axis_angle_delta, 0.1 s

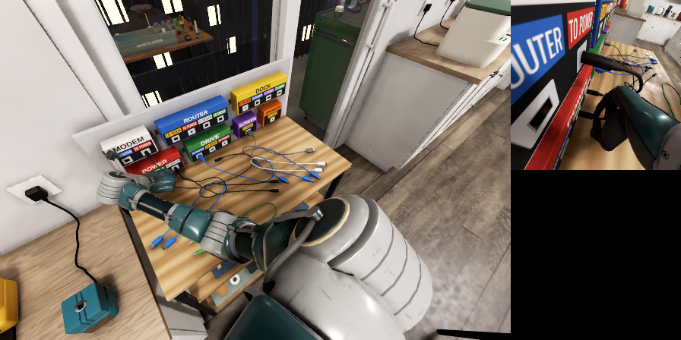R 622 -198 50, 40 -14 -91, -34 -94 -1, 0, tips 14 38 107, 19 53 108, 7 44 64, -10 43 57, -22 41 52. Base. Head -52 52. Camera 92 -60 672, 39 -49 -78, -78 -62 0

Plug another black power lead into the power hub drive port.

position: 1.1 -0.1 0.4; rotation: -0.03 -0.83 0.56 1.0; thumb: 0.5 1.9 -1.3; index: 0.5 -1.9 -1.3; middle: 0.0 0.0 -0.1; ring: 0.0 0.0 -0.1; little: 0.0 0.0 -0.1
base: 0.0 0.0 0.0
